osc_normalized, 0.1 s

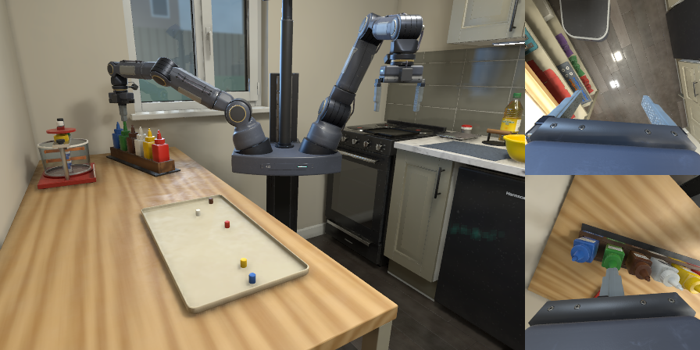R -109 -762 204, 0 0 -100, 36 93 0, 0. L 431 308 305, 0 0 -100, 0 100 0, 110. Base. Camera 1427 -101 395, -96 0 -29, 0 100 0

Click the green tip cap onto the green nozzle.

[0.002, 0.000, -0.014, 0.000, 0.000, 0.000, 1.00, 0.000, 0.002, -0.001, 0.000, 0.000, 0.000, -1.00, 0.000, 0.000, 0.000]
